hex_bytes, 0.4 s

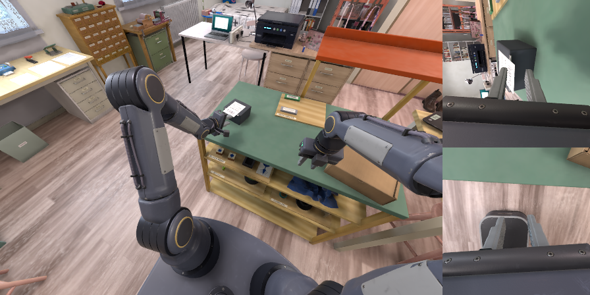R 312 494 311, 4 99 13, 94 0 -33, 35. L 37 553 612, 57 42 70, -30 91 -29, 28. Base. Camera 649, 0 79 62, 100 0 0

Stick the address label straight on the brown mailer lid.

957A5680E7D18068D4AF768581E917AAF81377ABFA800800800
